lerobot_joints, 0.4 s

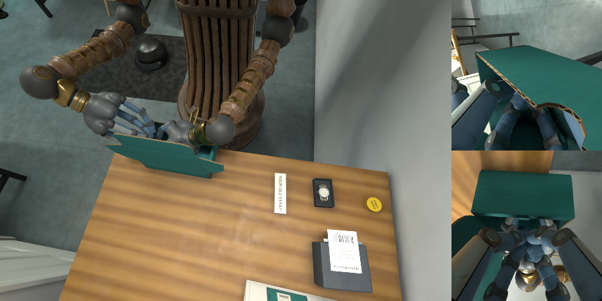R joints -2 11 9 102 48 -108 -125, 611 -83 915, 4 73 -68, -73 48 48, 7, tips 0 -13 179, 14 0 179, 0 13 179, -14 0 179. L joints 27 12 -45 88 59 -78 -28, 612 -73 823, 3 -80 -60, -72 41 -57, 0, tips 0 10 177, 11 2 178, 2 -9 178, -9 0 178. Torso joints 442. Base. Camera 881 234 1531, -38 -10 -92, -17 98 -4
{"right_j1.pos": -2.5, "right_j2.pos": 10.8, "right_j3.pos": 8.9, "right_j4.pos": 102.2, "right_j5.pos": 48.5, "right_j6.pos": -108.2, "right_j7.pos": -124.8, "right_grip.pos": 4, "right_thumb_x.pos": 0.0, "right_thumb_y.pos": -13.4, "right_thumb_z.pos": 179.0, "right_index_x.pos": 14.0, "right_index_y.pos": -0.1, "right_index_z.pos": 178.9, "right_middle_x.pos": 0.4, "right_middle_y.pos": 13.4, "right_middle_z.pos": 178.6, "right_ring_x.pos": -13.9, "right_ring_y.pos": -0.1, "right_ring_z.pos": 178.6, "left_j1.pos": 27.4, "left_j2.pos": 12.5, "left_j3.pos": -44.9, "left_j4.pos": 87.7, "left_j5.pos": 58.8, "left_j6.pos": -78.4, "left_j7.pos": -28.2, "left_grip.pos": 0, "left_thumb_x.pos": 0.0, "left_thumb_y.pos": 10.5, "left_thumb_z.pos": 177.1, "left_index_x.pos": 11.1, "left_index_y.pos": 1.8, "left_index_z.pos": 178.4, "left_middle_x.pos": 1.9, "left_middle_y.pos": -8.7, "left_middle_z.pos": 178.0, "left_ring_x.pos": -9.4, "left_ring_y.pos": -0.4, "left_ring_z.pos": 178.1, "t1.pos": 441.6, "forward.pos": 0.0, "left.pos": 0.0, "turn_left.pos": 0.0}

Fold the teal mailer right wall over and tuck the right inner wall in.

{"right_j1.pos": -2.8, "right_j2.pos": 9.4, "right_j3.pos": 8.7, "right_j4.pos": 101.3, "right_j5.pos": 48.0, "right_j6.pos": -105.6, "right_j7.pos": -125.5, "right_grip.pos": 4, "right_thumb_x.pos": 0.0, "right_thumb_y.pos": -13.6, "right_thumb_z.pos": 179.1, "right_index_x.pos": 14.1, "right_index_y.pos": 0.4, "right_index_z.pos": 179.1, "right_middle_x.pos": 0.4, "right_middle_y.pos": 13.7, "right_middle_z.pos": 178.8, "right_ring_x.pos": -13.6, "right_ring_y.pos": -0.1, "right_ring_z.pos": 178.5, "left_j1.pos": 27.4, "left_j2.pos": 12.5, "left_j3.pos": -44.9, "left_j4.pos": 87.6, "left_j5.pos": 58.8, "left_j6.pos": -78.3, "left_j7.pos": -28.2, "left_grip.pos": 0, "left_thumb_x.pos": 0.0, "left_thumb_y.pos": -10.3, "left_thumb_z.pos": 163.0, "left_index_x.pos": -22.6, "left_index_y.pos": -0.2, "left_index_z.pos": 153.3, "left_middle_x.pos": -0.1, "left_middle_y.pos": 23.9, "left_middle_z.pos": 152.9, "left_ring_x.pos": 23.3, "left_ring_y.pos": 0.0, "left_ring_z.pos": 153.0, "t1.pos": 441.5, "forward.pos": -0.2, "left.pos": 0.2, "turn_left.pos": 0.0}
